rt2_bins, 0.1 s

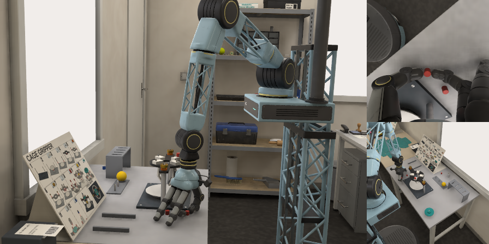R 451 396 3, 0 0 -100, 70 72 0, 17, tips 0 -22 157, 30 122 159, 0 18 160, -30 122 160. Base. Camera 515 1873 574, -3 -99 -15, -100 2 3

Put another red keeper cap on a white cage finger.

0 128 128 128 128 128 128 239 128 129 128 128 128 128 128 126 128 128 128 128 128 128 128
